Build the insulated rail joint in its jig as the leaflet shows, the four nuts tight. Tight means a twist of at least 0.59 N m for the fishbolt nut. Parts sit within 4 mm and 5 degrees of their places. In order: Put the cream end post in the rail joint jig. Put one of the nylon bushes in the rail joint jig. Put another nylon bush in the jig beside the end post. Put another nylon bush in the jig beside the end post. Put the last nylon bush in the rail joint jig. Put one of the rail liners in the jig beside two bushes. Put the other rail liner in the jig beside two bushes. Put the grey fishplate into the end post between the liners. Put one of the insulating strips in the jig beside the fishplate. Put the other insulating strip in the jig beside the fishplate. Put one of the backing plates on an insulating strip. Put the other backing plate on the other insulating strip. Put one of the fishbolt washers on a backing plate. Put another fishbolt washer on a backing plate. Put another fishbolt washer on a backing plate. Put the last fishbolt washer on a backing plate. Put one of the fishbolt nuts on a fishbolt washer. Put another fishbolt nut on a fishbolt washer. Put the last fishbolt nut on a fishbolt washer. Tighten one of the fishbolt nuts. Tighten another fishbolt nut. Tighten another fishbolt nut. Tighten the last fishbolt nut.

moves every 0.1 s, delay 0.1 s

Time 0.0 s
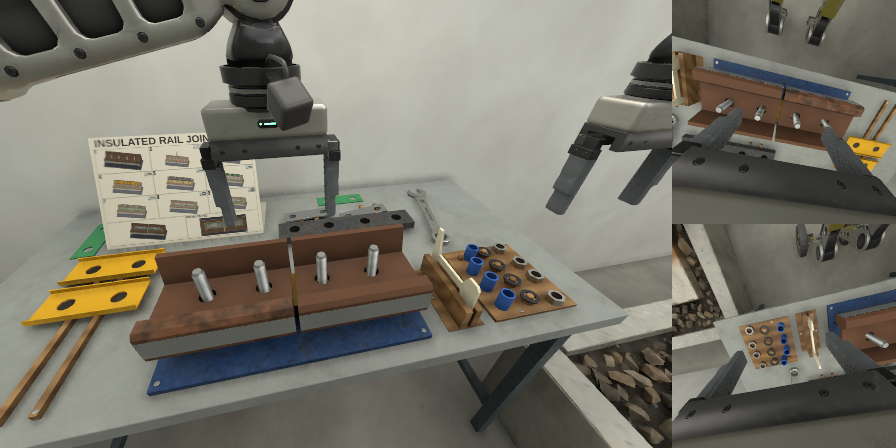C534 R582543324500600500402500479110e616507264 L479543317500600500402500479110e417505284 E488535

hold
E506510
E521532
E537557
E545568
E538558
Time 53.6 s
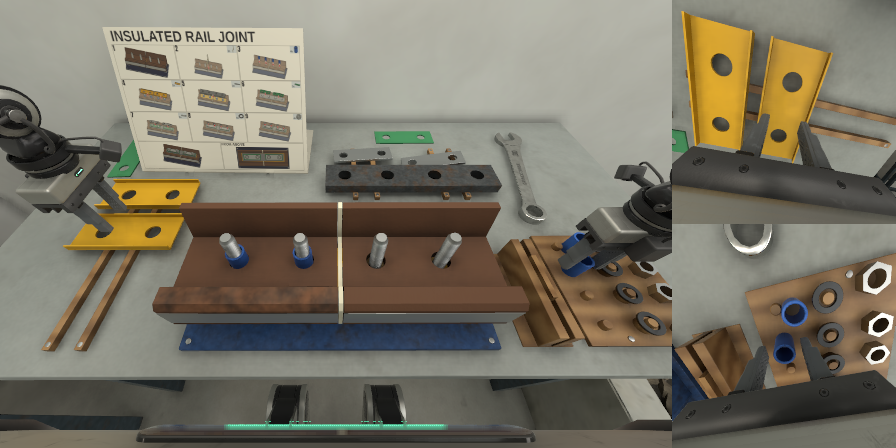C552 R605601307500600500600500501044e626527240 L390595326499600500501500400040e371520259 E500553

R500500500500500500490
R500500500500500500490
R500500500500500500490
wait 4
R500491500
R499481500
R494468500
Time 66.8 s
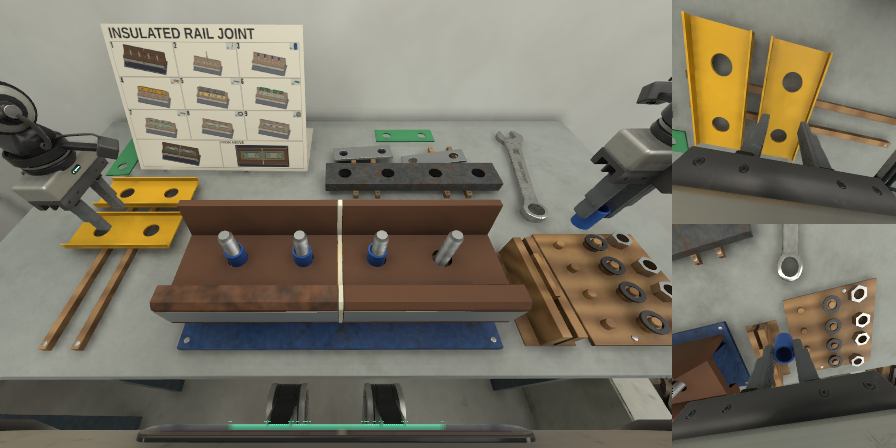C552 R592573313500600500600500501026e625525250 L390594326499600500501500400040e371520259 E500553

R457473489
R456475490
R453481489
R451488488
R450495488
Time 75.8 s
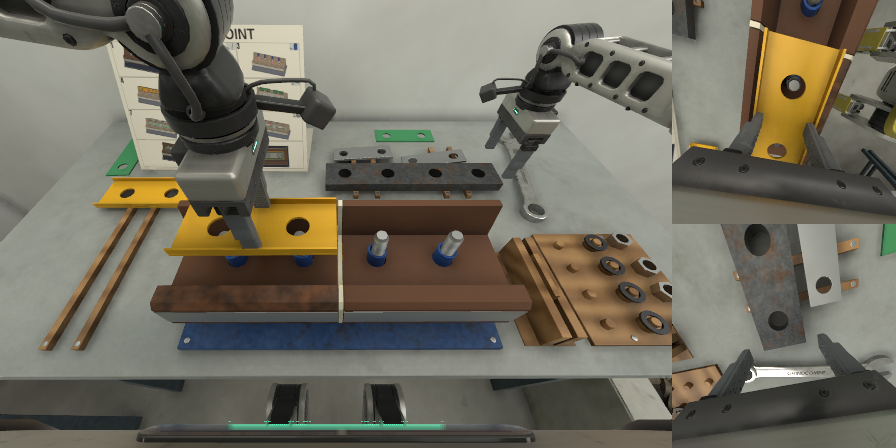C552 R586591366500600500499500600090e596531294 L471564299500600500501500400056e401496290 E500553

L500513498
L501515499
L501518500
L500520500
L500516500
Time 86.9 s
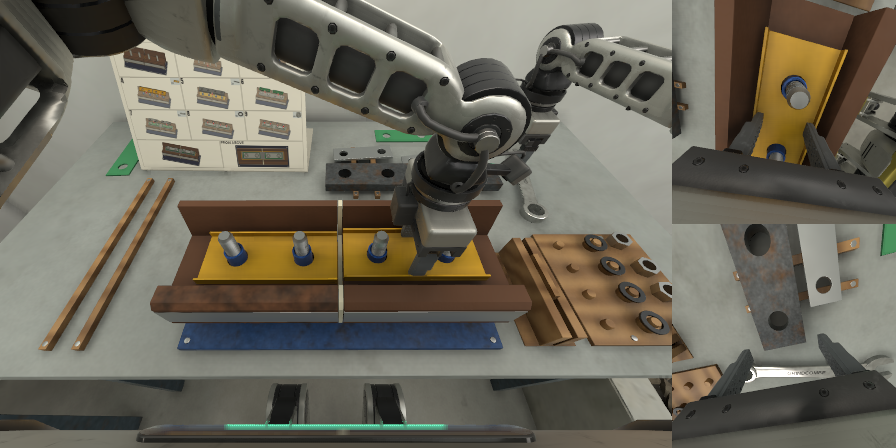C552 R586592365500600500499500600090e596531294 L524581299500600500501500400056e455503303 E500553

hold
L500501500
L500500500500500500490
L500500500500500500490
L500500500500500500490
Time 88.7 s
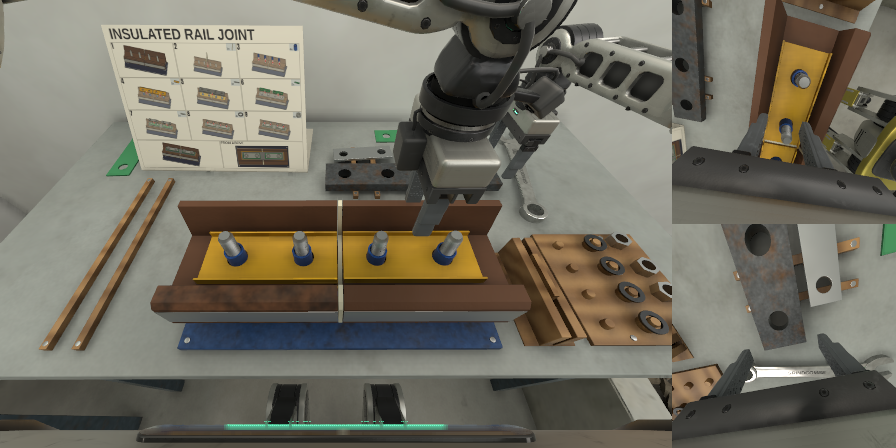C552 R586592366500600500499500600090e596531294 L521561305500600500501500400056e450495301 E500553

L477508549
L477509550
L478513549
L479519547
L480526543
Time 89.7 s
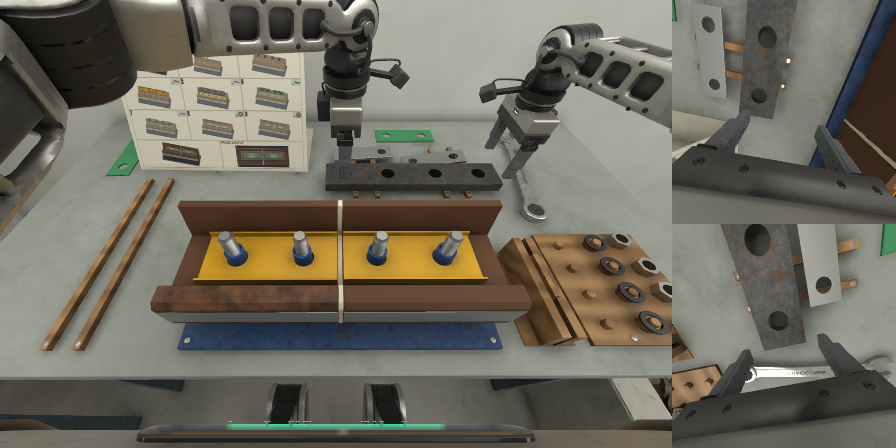C552 R586592365500600500499500600090e596531294 L499581354500600500500500400090e444516308 E500553

L490523523
L494514515
L497506508
L500502502
hold
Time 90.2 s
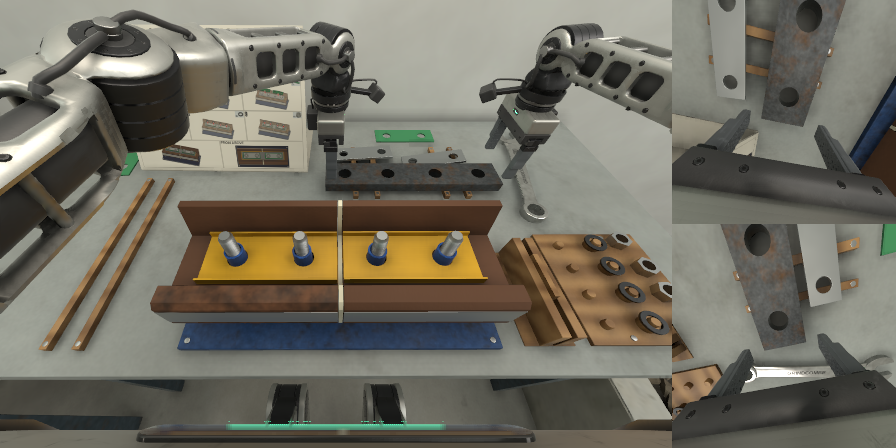C552 R586592365500600500499500600090e596531294 L493592365500600500500500400090e450526308 E500553

hold
R500507500 L500506500
R500514499 L499513499500499500500
R501518499 L499518499
R501518499 L499518499
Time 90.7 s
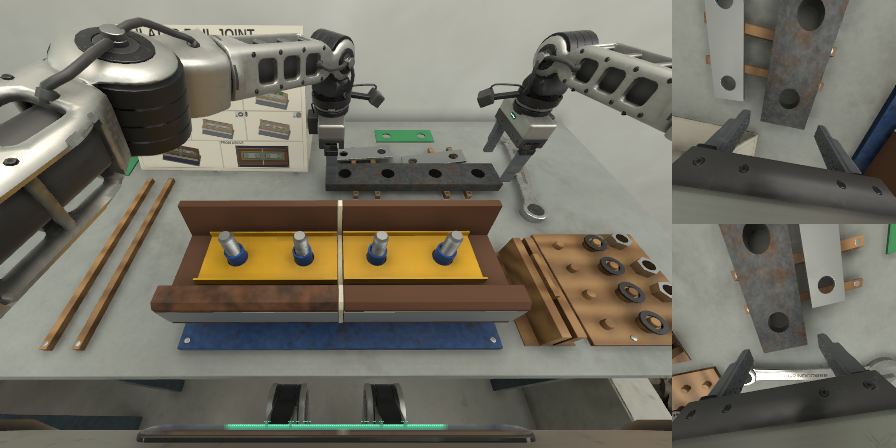C552 R586595365500600500499500600090e596533294 L493595365500600500501500400090e450527308 E500553

R500516499 L500516499
R500512500 L500512499
R500507500 L501507500
hold
R500500501 L500500500
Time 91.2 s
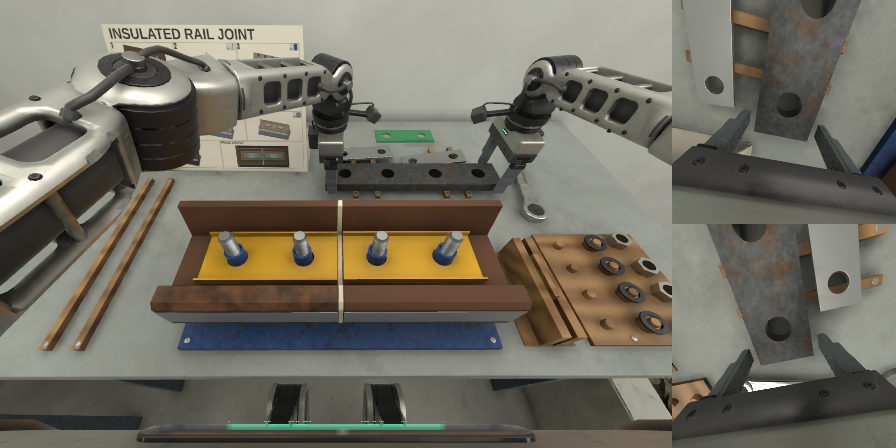C552 R586602365500600500499500600090e595536294 L493602364500600500501500400090e451531308 E500553

hold
R500500500500500500460 L500500500500500500460
R500500500500500500460 L500500500500500500460
R500500500500500500460 L500500500500500500460
R500500500500500500490 L500500500500500500490
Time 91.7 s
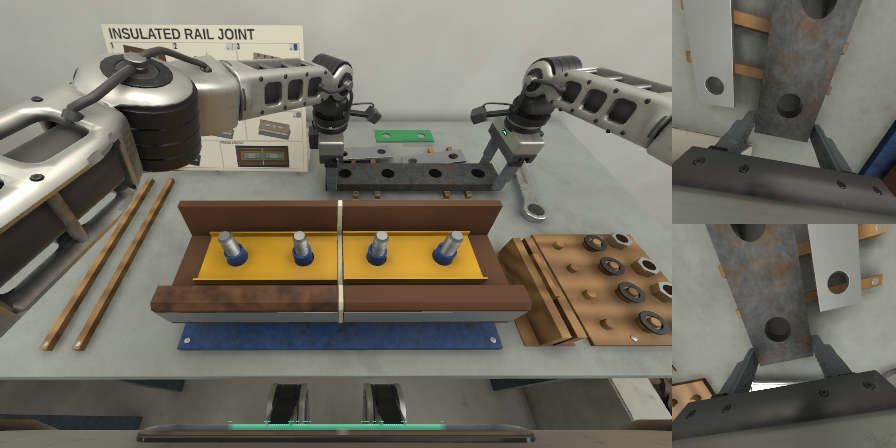C552 R586602365500600500499500600071e595536294 L493602364500600500501500400071e451531308 E500553

R500500500500500500490 L500500500500500500490
R500500500500500500490 L500500500500500500490
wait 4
R500498500 L500498500
R500496500 L500496500
R500494500 L500494500
R500492500 L500492500
R500490500 L500490500
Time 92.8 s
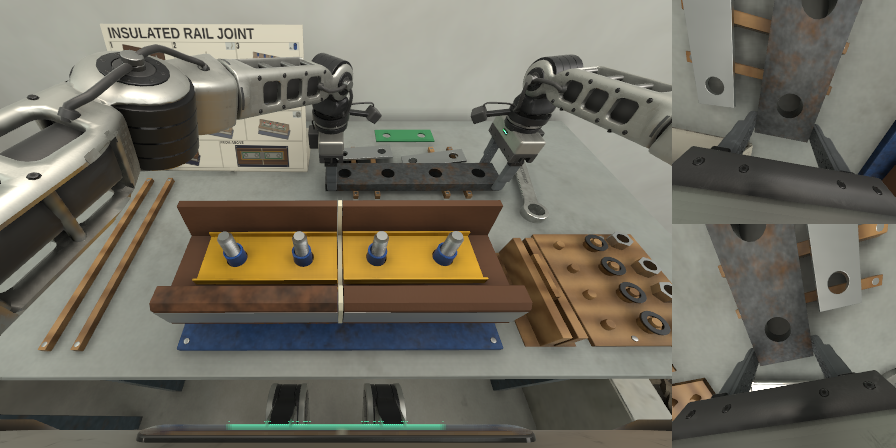C552 R586602365500600500499500600072e595536294 L493602364500600500501500400072e451531307 E500553

R500488500 L500488500
R500486500 L500486500
R500482500 L500483499
R499477499 L499478499
R499473498 L499467498
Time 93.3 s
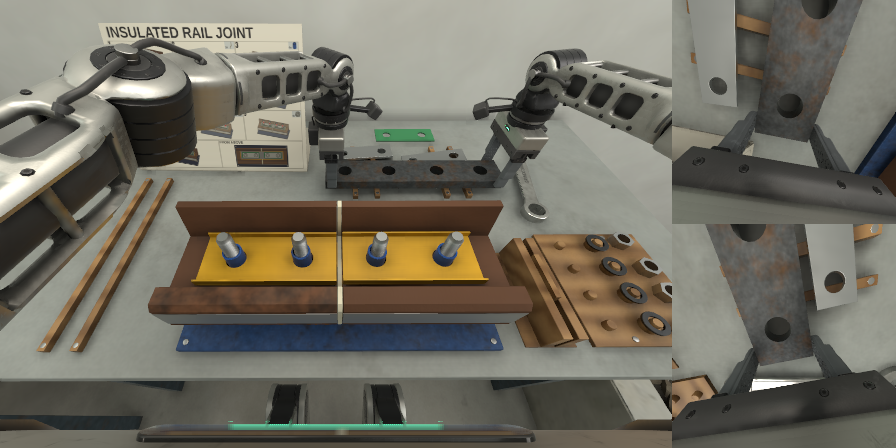C553 R586600364500600499499501600072e595535293 L493599363500600500501500400072e450530307 E500553

R497461496 L497461496
R496456492 L496459493
R491459485 L491462486e477471500
R487465480501500501500e516487487 L487465481
R484467477e516488486 L485467476
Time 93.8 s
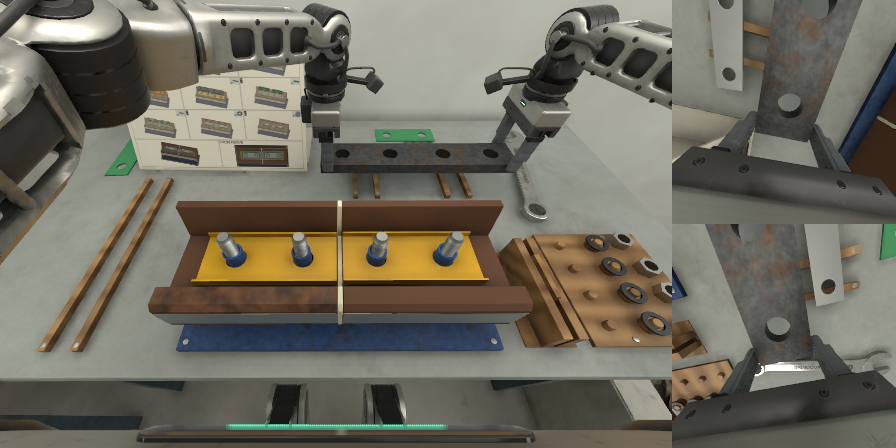C553 R583585360501600499499501600072e600529291 L491585359500600500501500400072e443519307 E500553

R483467475e514489486 L484467475
R483468474e513489486 L483468475
R483468474e512489486 L484468475
R484469474e510489488 L484468475
R483469474e508491490 L484469474
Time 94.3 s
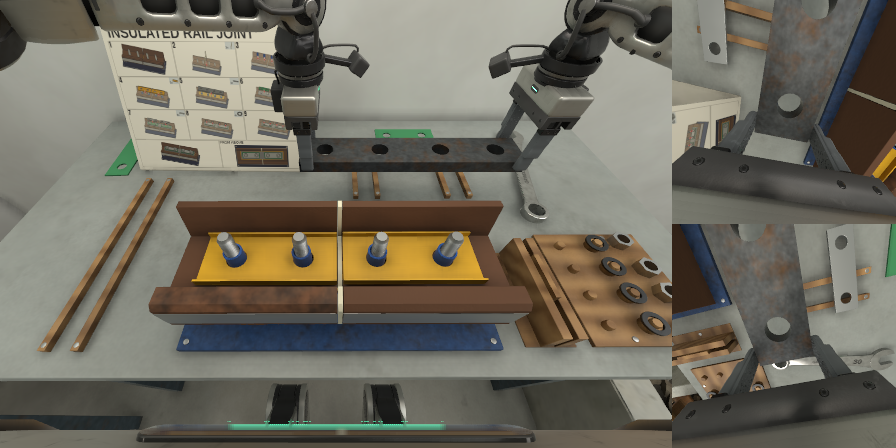C553 R575573347501600499499501600072e607524283 L482572346500600500501500400072e426508304 E500553

R483469475e507490490 L484469475
R483470474e507491490 L483470475
R482473473e505493493 L483472473
R482476471e505494493 L482475472
R481480470e505493492 L481480471
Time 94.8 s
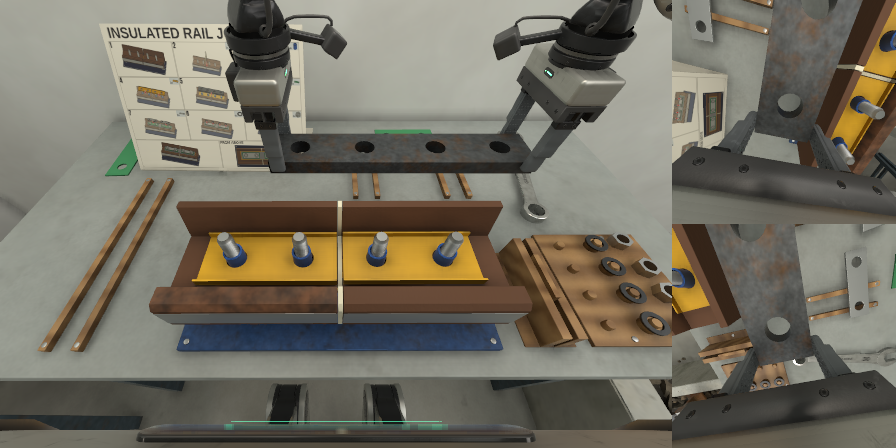C552 R566562333500600500499500600072e611521279 L473562333500600500501500400072e412500297 E500553

R480484470e504495494 L481483470
R480488469e504496494 L480487469
R480490469e503495495 L481490469
R480493468e503497496 L481493469
R480494469e502498498 L480493469
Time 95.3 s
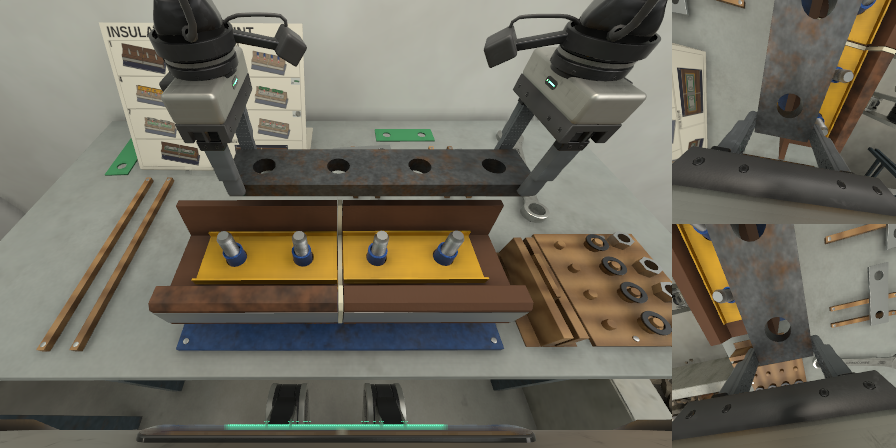C552 R556558317500600500499500600072e613518276 L463558317500600500501500400072e399497288 E500553

R480495469e500496500 L481494470
R481496471e500496501 L482495471
R483496475e498496503 L484495475
R486496480e497497504 L487495480
R490495485e497498504 L491495486
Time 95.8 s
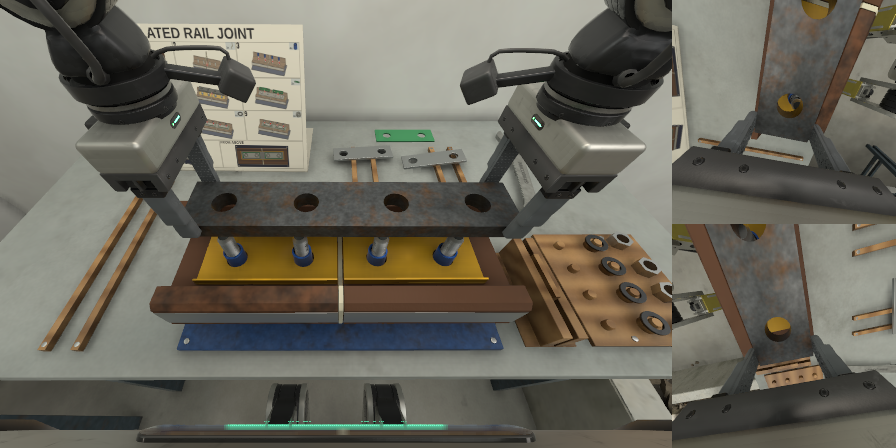C552 R546560302500600500499500600072e613517276 L454559302500600500501500400072e387499277 E500553

R494495490e499498502 L495494491
R497494495e499497501 L498493495
Re500497500
L500493499
hold
hold
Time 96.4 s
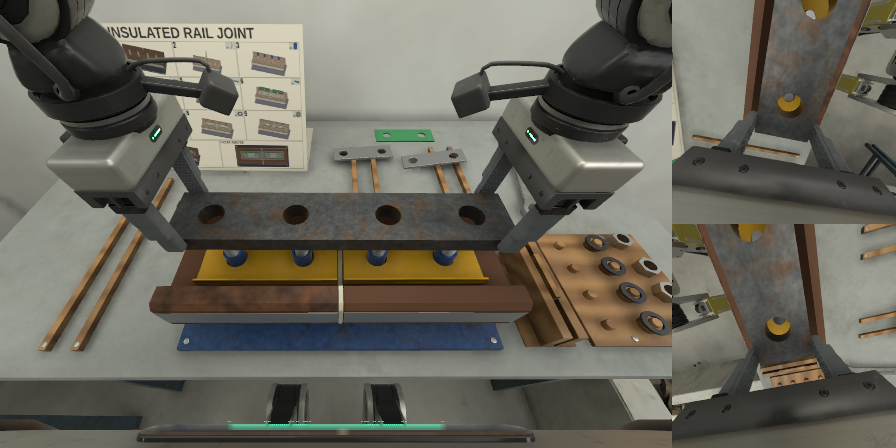C552 R544560299500600500499500600072e612517277 L451560298500600500501500400072e384500274 E500553

hold
R499493498
R499493497 L500493497
hold
L501492498
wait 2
R499496499 L501496499
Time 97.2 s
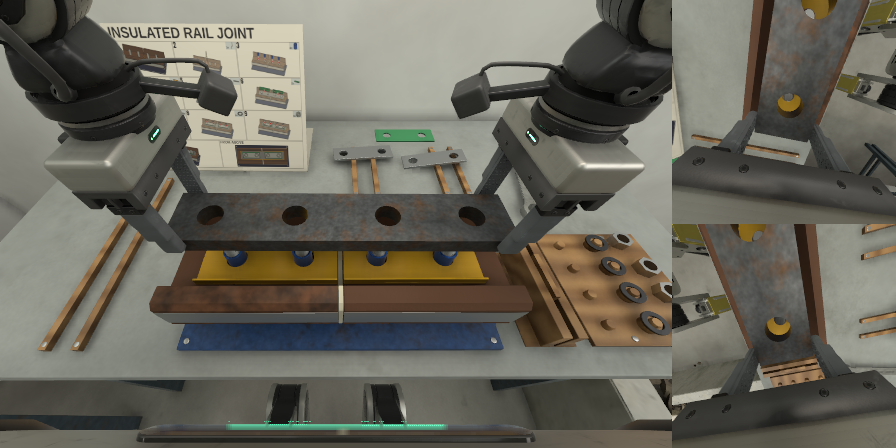C552 R544560299500600500499500600072e612517277 L451560298500600500501500400072e383500274 E500553

R499499499 L501500499
R499501499 L501502499
R499501499 L501501499
R499502499 L500502499
R499503499 L501503499
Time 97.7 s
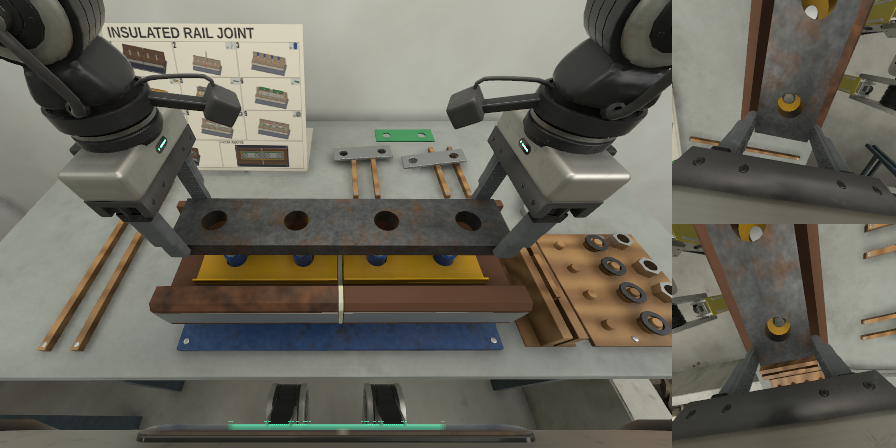C552 R544563299500600500499500600072e612519277 L451563298500600500501500400072e383502274 E500553

R499504499 L501504499
R499505498 L501505498
R499507498 L501508498
R499509498 L501510498500499499500
R499508498 L501508499
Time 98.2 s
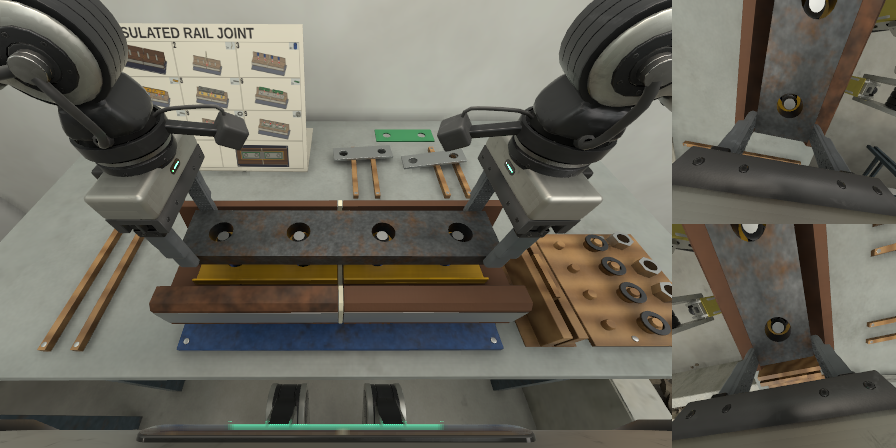C552 R544570299500600500499500600072e612522277 L451569298500600500501500400072e383504276 E500553

R499506499e501501499 L501505499
R499504499e502502499 L501503499
R499503498e500502500 L501503498
R499502498e500501500 L501502499
R499502498e500502500 L501502498
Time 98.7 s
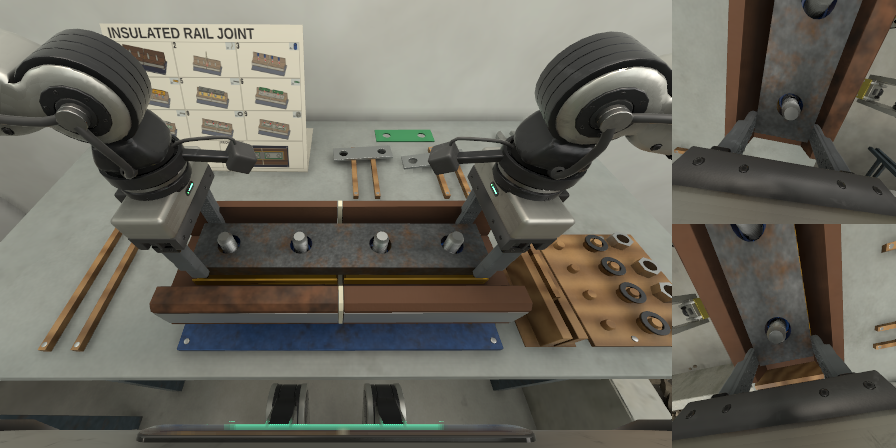C552 R544577299500600500499500600072e613525277 L451577298500600500501500400072e384507277 E500553

R499501499e500501500 L501501499
R499500498 L501500498
R499498499 L501497499
hold
hold
R499503498501500500510 L501502499500500500510
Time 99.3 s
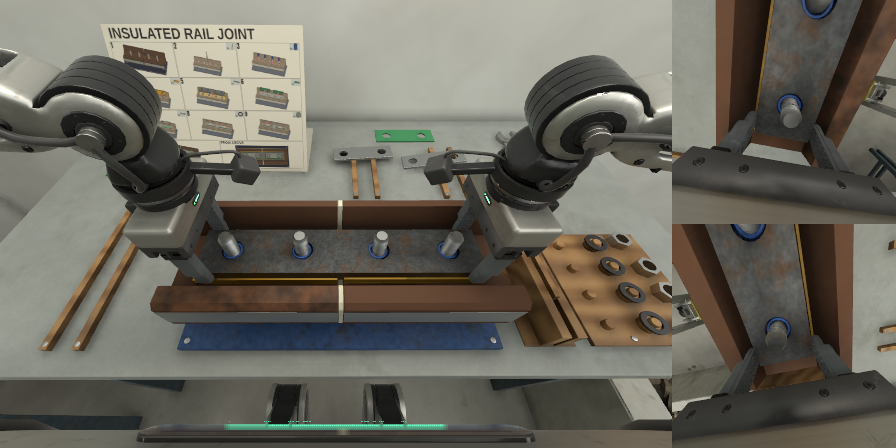C552 R544580299500600500499500600072e613526277 L451580298500600500501500400072e384509279 E500553

R499503498501500500504 L501502498500500500504
hold
hold
R500503499
hold
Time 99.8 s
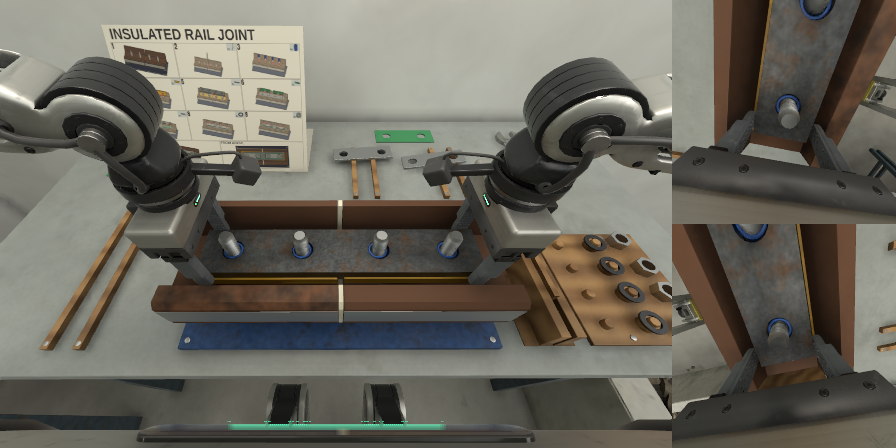C552 R544580299501600501499499600075e613526278 L452580299500600501501501400075e384509279 E500553

L500502499499500500500
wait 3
R500496499 L499494500
R500487499 L499484500
R501472499e500485499 L499469499e499485492
R503463499e501481497 L498461499e498481489
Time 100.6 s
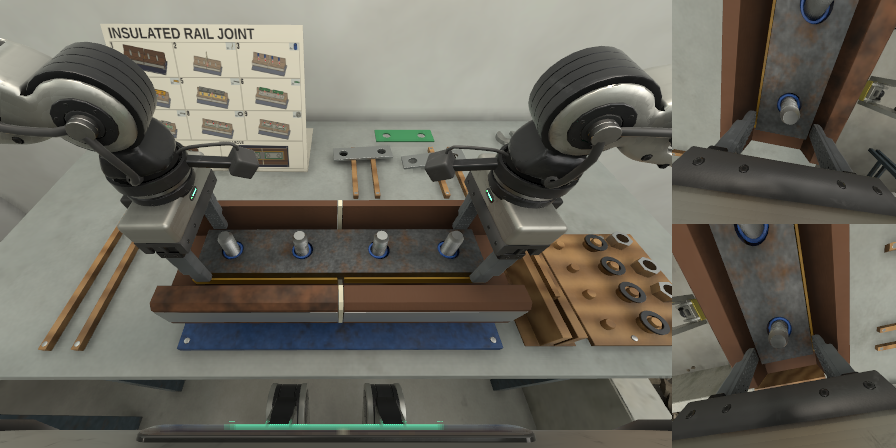C552 R544577299500600501499499600076e613525278 L452576299500600501501501400076e383508278 E500553

R512460499 L491463505500496500500
R523464499499500500468 L483472511501492499492
R535476499 L475486517501487498500
R545488498 L468498522502484498500
R550495498 L465503524503482498500
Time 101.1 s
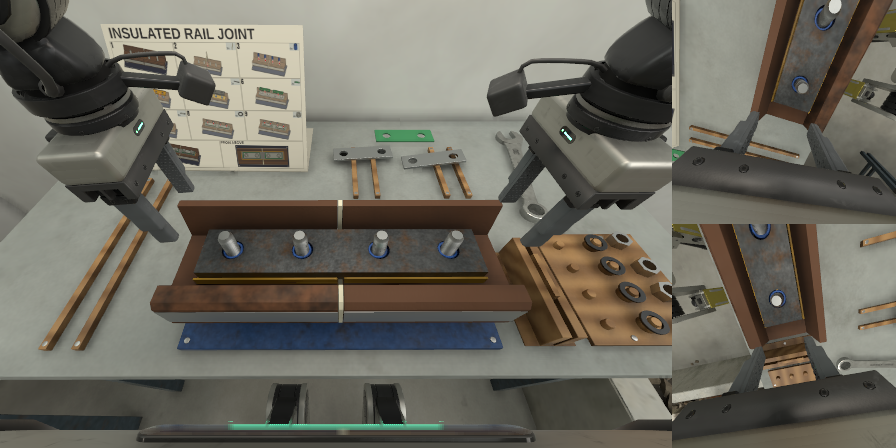C552 R553559299500600501499499600044e618519269 L445560303502600502513502401068e379504270 E500553

R551496498 L464504525503482498500
R550495498 L463506526502482498500
R550495499500500500500 L462507527502482498500
R550495499 L463507527503483498500
R550496498 L465508525503483498500e496504491
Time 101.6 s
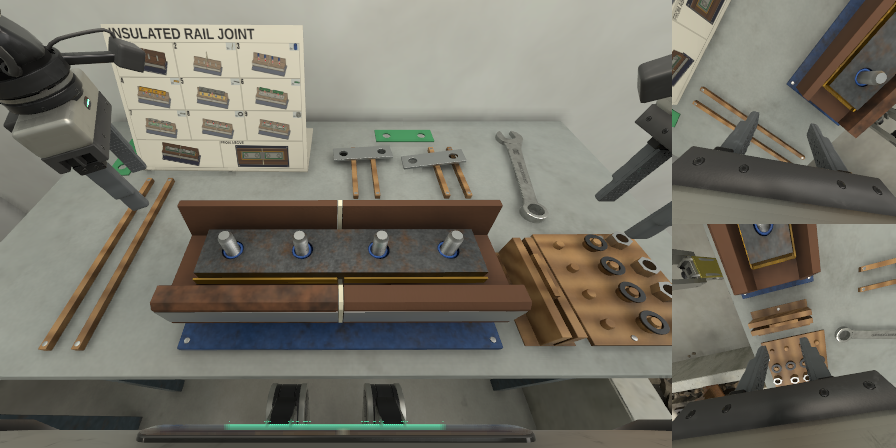C552 R581556298499600500499500600044e626523245 L425563317505600508546504411068e372512260 E500553

R546496498 L467510523503483498500e497503493
R540496499 L468510523503482498500
R529497500 L467511523503482498500
R519498500499500500500 L465512525503482498500
R509499500 L464513525503482498500
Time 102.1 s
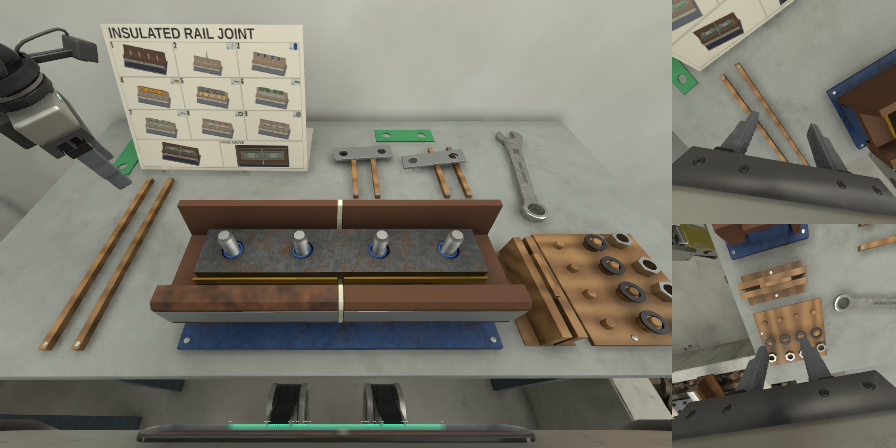C552 R604554297499600500499500600044e626525234 L406568330506599515573506431068e371515257 E500553

L464513525503482498500
R500500500 L464513525503483498500
L464512525503483498500
L465512525503482498500
L465512525503482498500
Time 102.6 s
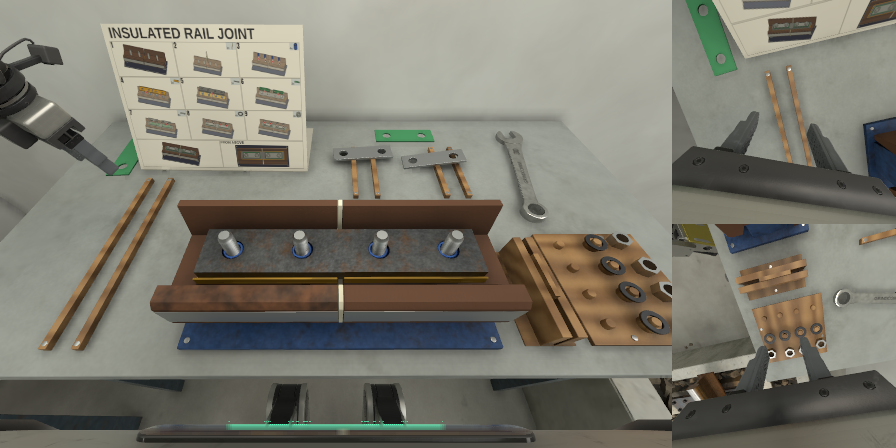C552 R606554297499600499499501600044e626525233 L386575344504598521591505460068e372517261 E500553

L464513525503482498500
L464513525503482498500e510503521
L467512524503484498500e512504521
L471510521503486498500e513505522
L478507516502489499500
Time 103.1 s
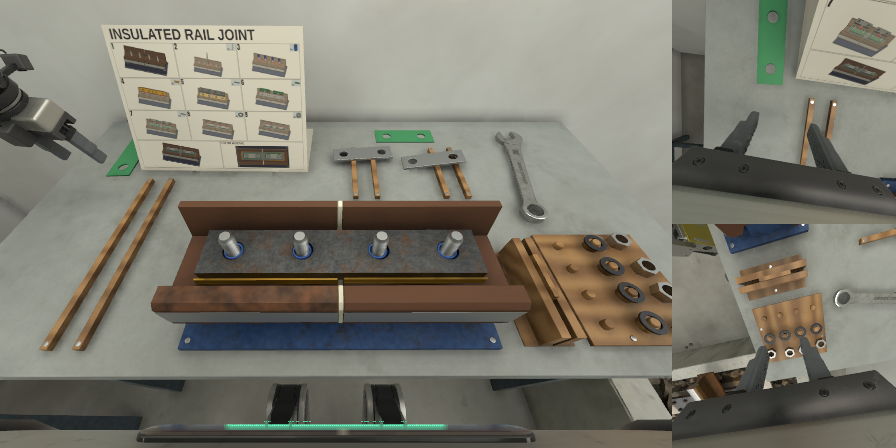C552 R606554297499600499499500600044e626525233 L366583357501596527600501492068e377519272 E500553

L486504511502493500500
L494502505501496500500
hold
L500500500
hold
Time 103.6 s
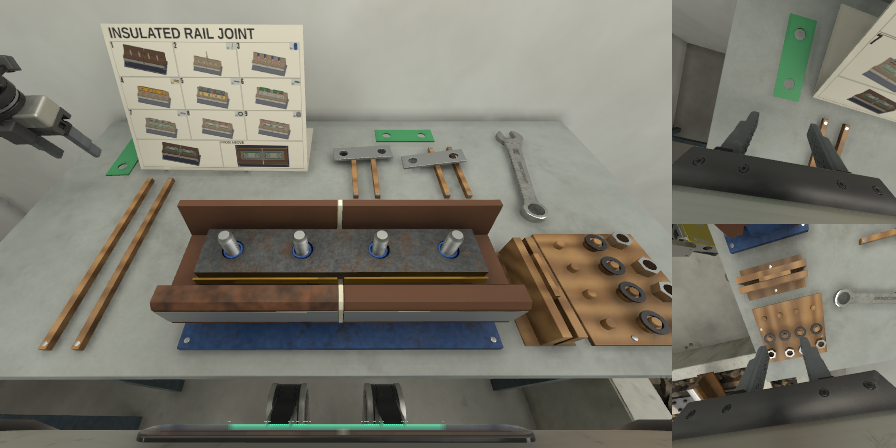C552 R606554297499600500499500600044e626525233 L359585362499596529600500505068e381521278 E500553

hold
hold
R500500501
L500501501
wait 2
L500499500
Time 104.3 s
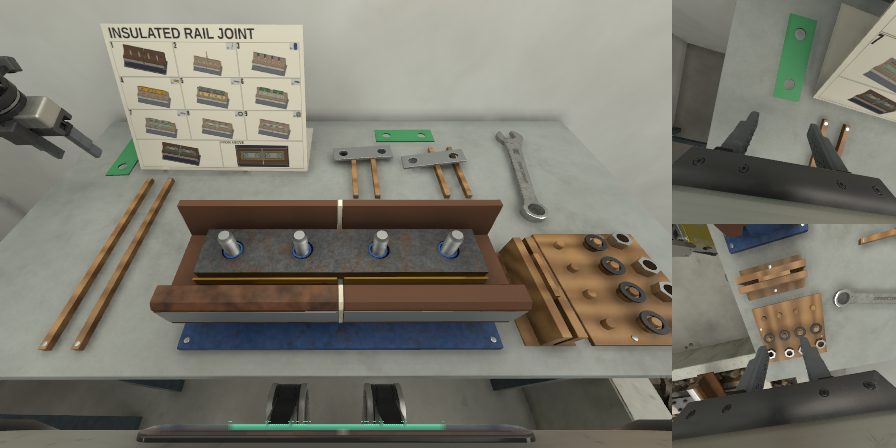C552 R606554297499600499499501600044e626525234 L359585362499596529600500505068e381521278 E500553

hold
B504500500
B515500500
B527500500
R500501503 B530500500
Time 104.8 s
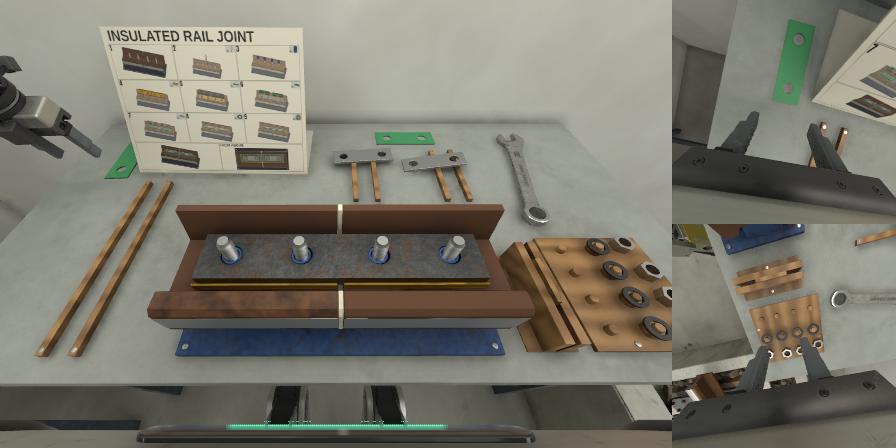C552 R606553298499600500499500600044e626525233 L359584362498596529600500505068e381521277 E500553

B521500500
hold
hold
hold
hold
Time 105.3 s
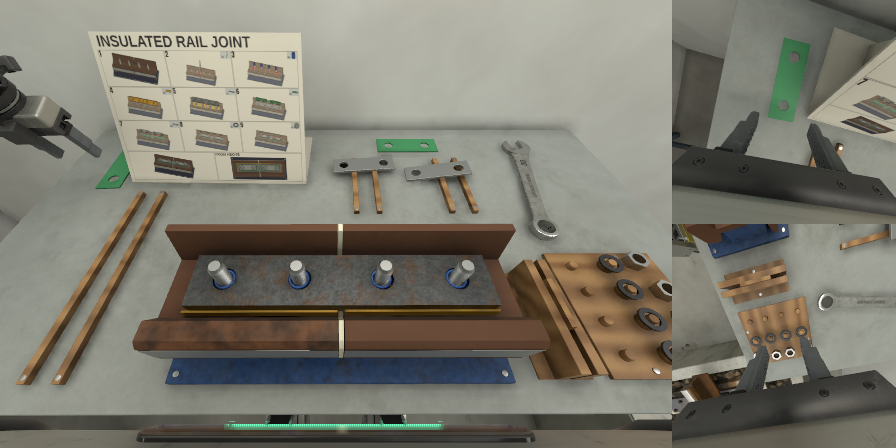C552 R606553298499600499499501600044e626525234 L359585362499596529600500505068e381521278 E500553

hold
hold
E502499
E519495
E546488
E571481
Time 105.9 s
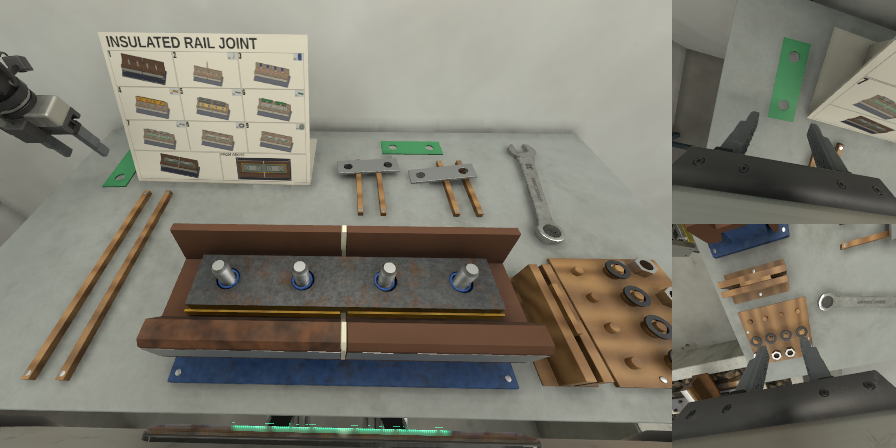C552 R609554293499600499503501600044e626525228 L365585367500596529600500501068e383521282 E502552

E579479
E563483
hold
hold
hold
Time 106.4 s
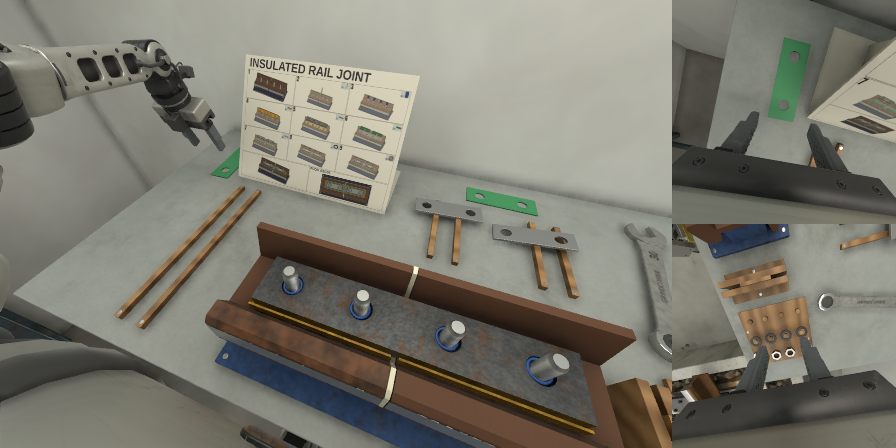C547 R622555253499600500535501594044e619527186 L415587401509596528595500469068e405523315 E521547

hold
hold
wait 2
L500507500
L500516500
L501528501
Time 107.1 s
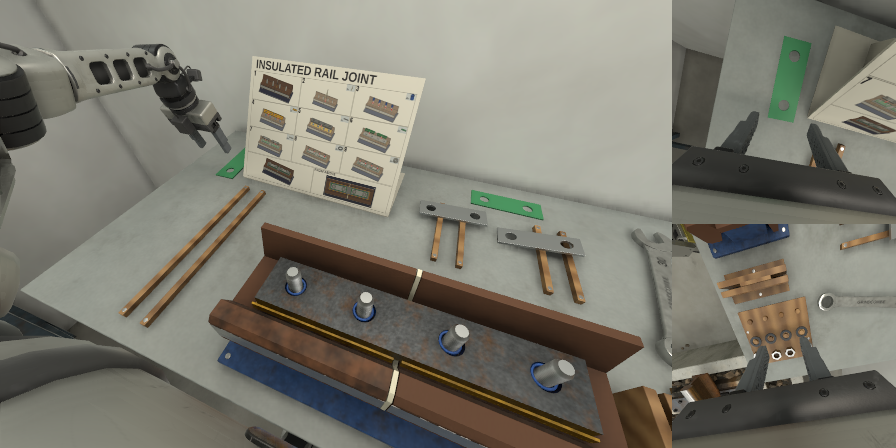C547 R623555251499600500536501593044e618527185 L416589402509596527595500468068e406524316 E521547

L501536502
L502536504501500500500
L502531505
L502522504
L501514503
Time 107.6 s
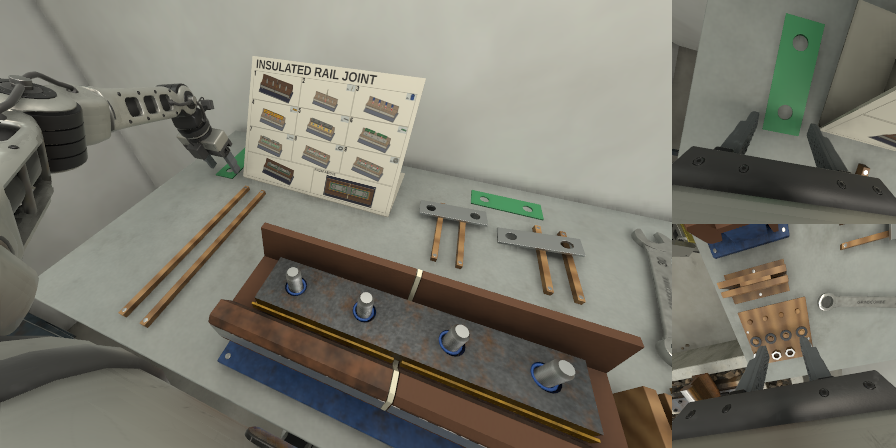C547 R623555251499600500536501593044e618527184 L417606403509596528595500468068e411532318 E521547

L500506502
L500502502
L500500501
hold
L499500500500499500460
